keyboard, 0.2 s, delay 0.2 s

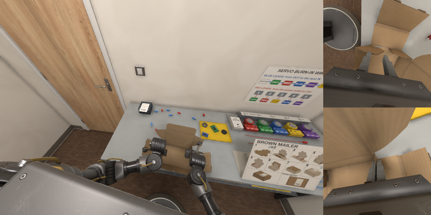R 219 781 322, 14 80 58, 97 0 -23, 2. L -10 744 278, 3 99 12, 23 -13 97, 34. Base. Camera 1642, 0 71 70, 100 0 0

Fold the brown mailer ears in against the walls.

R> x2 L> d4 f6 w13 k3 j1 x1
